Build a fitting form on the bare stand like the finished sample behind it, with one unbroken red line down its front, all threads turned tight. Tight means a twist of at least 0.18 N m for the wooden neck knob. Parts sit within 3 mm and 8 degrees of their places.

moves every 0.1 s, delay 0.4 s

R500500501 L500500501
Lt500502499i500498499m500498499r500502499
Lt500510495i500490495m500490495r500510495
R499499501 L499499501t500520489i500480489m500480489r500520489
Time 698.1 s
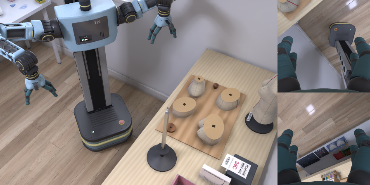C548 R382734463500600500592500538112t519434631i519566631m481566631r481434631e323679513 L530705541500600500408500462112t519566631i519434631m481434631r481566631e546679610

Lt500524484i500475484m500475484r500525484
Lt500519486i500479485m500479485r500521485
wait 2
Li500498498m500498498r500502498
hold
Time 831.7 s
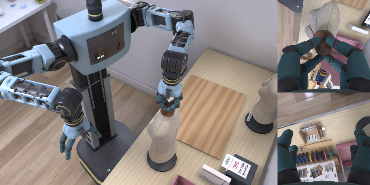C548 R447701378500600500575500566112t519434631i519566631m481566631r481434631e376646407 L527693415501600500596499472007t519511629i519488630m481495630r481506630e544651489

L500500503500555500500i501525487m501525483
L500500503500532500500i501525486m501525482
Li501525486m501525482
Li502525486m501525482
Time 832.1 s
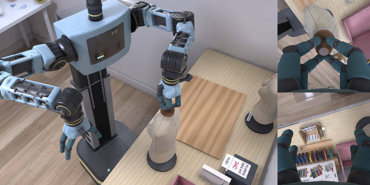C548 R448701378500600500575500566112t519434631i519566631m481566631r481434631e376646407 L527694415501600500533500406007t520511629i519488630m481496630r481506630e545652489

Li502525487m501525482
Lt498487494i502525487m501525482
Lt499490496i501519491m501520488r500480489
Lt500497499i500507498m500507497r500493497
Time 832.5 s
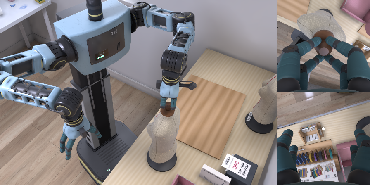C548 R448701378500600500575500566112t519434631i519566631m481566631r481434631e376646407 L527694415501600500487500401007t520511629i519488630m481496630r481506630e545653489

L500500502500498500500t500501500i500499500m500499500r500501500
L500501502500493500500t500503500i500497500m500497500r500503500
L500501502500484500500t500505500i500495500m500495500r500505500
L500500502500465500500t499510500i500491500m500484500r500514500
L501500501500445500500t499510501i500490500m500482501r500516500e498497500
L501499500500431500500t498508501i500495500
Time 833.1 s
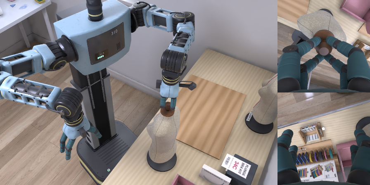C548 R447701378500600500575500566112t519434631i519566631m481566631r481434631e376646407 L526693415501600500486500401009t520512630i519487631m481495630r481507631e545652489

L501499500500424500500t499500501i500500501m500495500r500504500
L501499501500421500500i500502500e497495499
L501499501500420500500m500502500
L501499501500420500500i500501500
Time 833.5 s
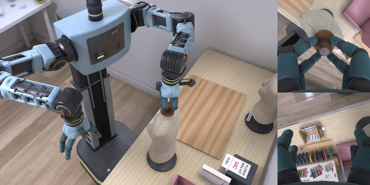C548 R447701378500600500575500566112t519434631i519566631m481566631r481434631e376646407 L526694415501600500508500400023t520519630i519481631m481487630r481515631e545652489

L501499502500420500500e497494500
L501499502500420500500
L501499502500420500500
L502499503500420500500e498493501
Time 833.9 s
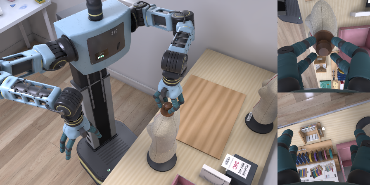C548 R448701378500600500575500566112t519434631i519566631m481566631r481434631e376646407 L527694415500600500584500446027t518522631i519478631m481478631r481522631e544651489

L502499503500420500500
L502499503500419500500
L501499503500419500500e498494501
L500499503500420500500
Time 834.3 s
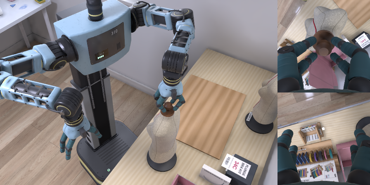C548 R448701378500600500575500566112t519434631i519566631m481566631r481434631e376646407 L527694415500600500598500518026t518521631i519479631m481479631r481522631e544649489

L500499504500420500500
L500499504500420500500e498492502
L500499504500420500500e497490502
L499499503500420500500e496490502
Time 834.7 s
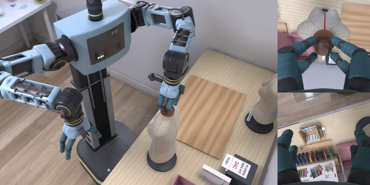C548 R448701378500600500575500566112t519434631i519566631m481566631r481434631e376646407 L528693415500600500549500587026t518521631i519479631m481479631r481522631e544647490

L499499503500420500500
L499499503500420500500
L499499503500424500500e495491501
L499499503500444500500
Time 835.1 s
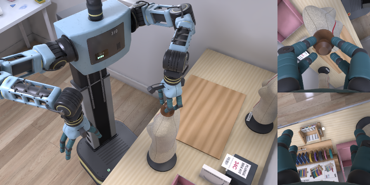C548 R448701378500600500575500566112t519434631i519566631m481566631r481434631e376646407 L528693415500600500466500594026t518521631i519479631m481479631r481522631e543644491

L499499502500467500500
hold
hold
hold
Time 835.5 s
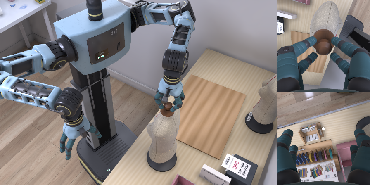C548 R448701378500600500575500566112t519434631i519566631m481566631r481434631e376646407 L527693416500600500403500525026t518521631i519479631m481479631r481522631e542642491

hold
Lt500495500i500505500m500504500r500496500
L500500502500501500500
Lt500495500i500505500m500504500
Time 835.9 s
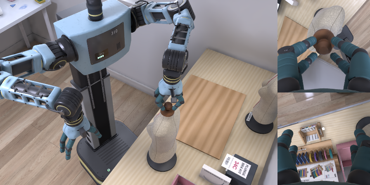C548 R447701378500600500575500566112t519434631i519566631m481566631r481434631e376646407 L527693416500600500400500497026t518521631i519479631m481479631r481522631e542640492

L500500502499502500500t500495500i500505500m500504500r500496500
Lt500499500i500505500m500504500r500496500
L501499502500502500500t500501500i500500499m500504501
L501499502500502500500i500499500m500504501r500496501
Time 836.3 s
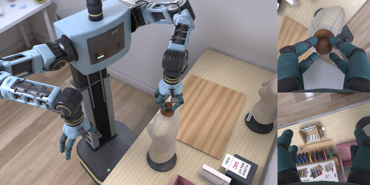C548 R448701378500600500575500566112t519434631i519566631m481566631r481434631e376646407 L527693416500600500400500497019t518517631i519482631m481482631r481519631e542640492

L500499502500503500500m500504500r500496500
R500499502 L500500502500508500500m500506500r500496500
L500500502500516500500m500506500r500495500
L501500502500536500500m500506500r500495500
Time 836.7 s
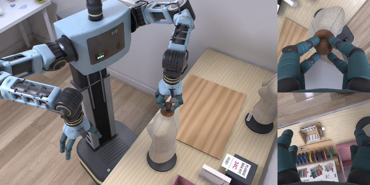C548 R448701378500600500575500566112t519434631i519566631m481566631r481434631e376646407 L527693416500600500400500498017t518517631i519484631m481486631r481515631e542640492

L501500502500556500500m500506500e502508497
L501500501499571500500r500495500
L501500500499578500500t500496499i500507498m500506498r500495498e502509497
L501500500500581500500t500487495i500520492m500518490r500482491
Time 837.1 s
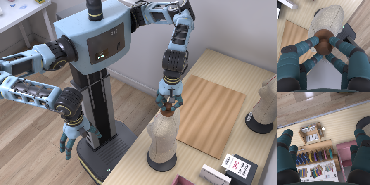C548 R448701378500600500575500566112t519434631i519566631m481566631r481434631e376646407 L527693416500600500400500509018t518517631i519483631m481491632r481511631e542641491

L501501500500582500500t500479490i500531483m500528480r500471481
L500501500500582500500t500478489i500533480m500531477r500469478e500509495
L500500501500580500500i500532481m500531477r500468478
L500500501500568501500
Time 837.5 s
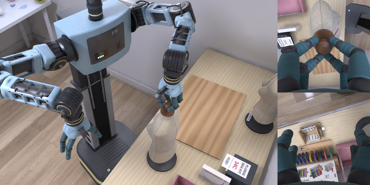C548 R448701378500600500575500566112t519434631i519566631m481566631r481434631e376646407 L528693416500600500425500566018t519517631i519483632m481495632r481508632e543643491

L500500501500555501500
L500500501500544500500r500469478
L500499502500538500500e498501498
L500499502500536500500t499484493i500527485m500527481r500472482
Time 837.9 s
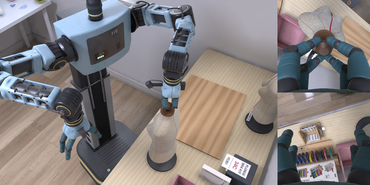C548 R447701378500600500575500566112t519434631i519566631m481566631r481434631e376646407 L528694415500600500513500599007t520512629i519488630m481497630r481507631e544646490

L500499502500535500500t499486494i501524487m500524484r500474484
L500499502500535500500t499488495i501522489m500522486r500477486
L500500502500533500500i501522489
L500500502500524500500i501522489
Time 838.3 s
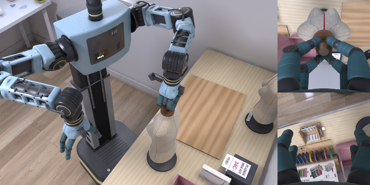C548 R447701378500600500575500566112t519434631i519566631m481566631r481434631e376646407 L527694415500600500559500581007t520511629i519488630m481497630r481507630e544648489

hold
Li501524487m500524484r500475485
Li501522489m500523486r500477487
Li501522489
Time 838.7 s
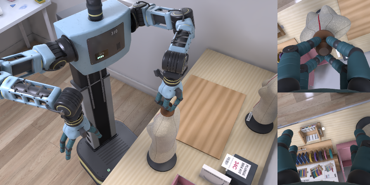C548 R448701378500600500575500566112t519434631i519566631m481566631r481434631e376646407 L527694415500600500582500557008t520512629i519487630m481497630r481507631e544649489

Li501524487m500524484r500475485
L501500502500502500500t498484493i501528484m500528480r500471481
L500500502500512500500t498482491i501531481m501531476r500469478
L500500502500523500500t498487494i502524487m501525483r500475485
L500499502500531500500t499489495i502522489m501523485r500477487e498501497
L500499502500535500500i502522489m501523485
